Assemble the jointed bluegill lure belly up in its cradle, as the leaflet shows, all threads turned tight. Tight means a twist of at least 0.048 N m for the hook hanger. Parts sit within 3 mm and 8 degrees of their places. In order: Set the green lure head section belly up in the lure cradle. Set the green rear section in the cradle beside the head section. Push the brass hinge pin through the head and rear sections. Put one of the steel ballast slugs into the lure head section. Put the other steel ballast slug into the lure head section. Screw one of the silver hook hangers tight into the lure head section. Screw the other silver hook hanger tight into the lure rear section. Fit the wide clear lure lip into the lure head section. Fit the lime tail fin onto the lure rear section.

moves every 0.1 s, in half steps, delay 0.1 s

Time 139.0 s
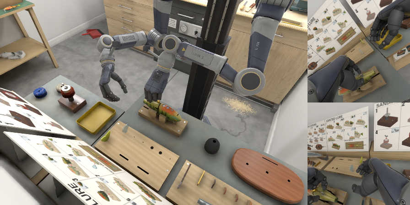C549 R470646391562567459445500416038t515520624i521573625m504573625r487574621l472576610e511631480 L504649389500600502548499588006t515468624i516438625m506457574r490460566l478460559e586609371

L504502501
hold
hold
hold
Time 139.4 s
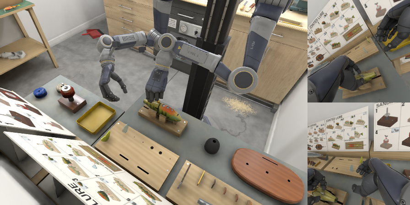C549 R470646391562567459445500416038t515520624i521573625m504573625r487574621l472576610e511631480 L504649389499600500540501592006t515468624i516438625m506457574r490460566l479461560e582610374

hold
L503500503
hold
hold
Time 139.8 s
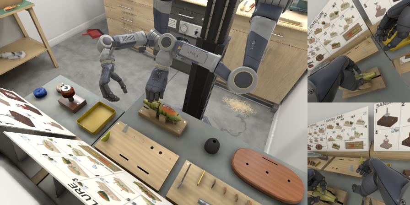C549 R470646391562567459445500416038t515520624i521573625m504573625r487574621l472576610e511631480 L504649389500600499540501592006t515468624i516438625m506457574r490460566l479461560e582610374

hold
L502500501500502500500t500495500i500504500
L502500501500504500500
L502498501500506500500i500504500
L502498501500510500500t500496500i500504500
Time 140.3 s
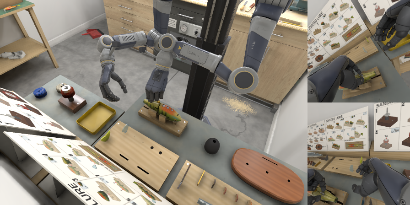C549 R470646391562567459445500416038t515520624i521573625m504573625r487574621l472576610e511631480 L504649389500600500542500591001t515464624i516441625m506457574r490460566l479461560e583610374

L502498501500516500500t500496500i501504500
L502500501503530499500t500496500i501504500
L500500500509564492500t500495500i501505500e542478461
L498500499515594486500i500504500
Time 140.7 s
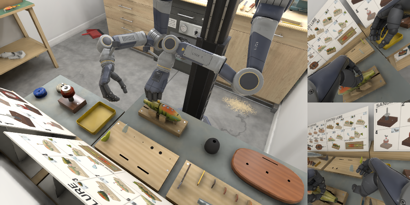C549 R470646391562567459445500416038t515520624i521573625m504573625r487574621l472576610e511631480 L504650389502600501559498581000t515460624i517445625m506457574r490460566l479461560e586609372

L498498499514608481500t500497499i500502499e536446444
L498498499510608482500t500493497i501506497m500500498r500500498l500499498
L497500501505606485500t501489495i502510495m500500497r500500497l501500497
L498500506502604486500m500500497
